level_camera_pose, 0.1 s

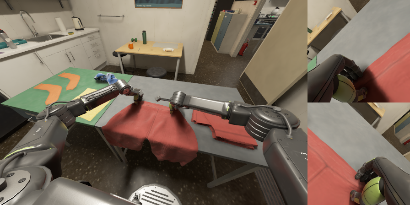R 119 516 465, -1 100 1, 17 -1 98, 27, tips 15 26 124, 21 68 125, 4 69 125, -13 70 122, -28 72 109. L -111 516 551, 1 100 1, -41 2 -91, 27, tips 15 -26 124, 21 -68 125, 4 -69 125, -12 -70 122, -28 -72 109. Base. Head 15 44. Camera 1332, 0 69 72, 100 0 0
R530629366499600501517499598027t500500500i500500500m500500500r500500500l500500500 L472629388501600501459502409027t500500500i500500500m500500500r500500500l500500500 B500500500 E500500

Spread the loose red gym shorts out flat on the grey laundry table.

R530630366500600501517499598037t499495501i500506501m500503501r500501500l500501500 L472630388501600501460501409037t500507501i501495501m500498500r500499500l501498500
